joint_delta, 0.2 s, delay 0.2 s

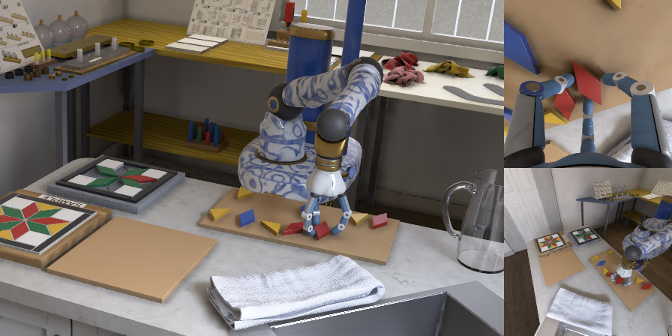R joints -64 60 -69 78 56 79 -40, 546 255 30, 0 0 -100, 82 58 0, 50, tips 0 -33 147, 29 17 147, -29 17 147. Torso joints 523. Base. Camera 2135 602 789, -88 -29 -36, -34 94 7

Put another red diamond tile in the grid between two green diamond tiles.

R500500500500500500500486t500508500i495497500m505497500 B500500500
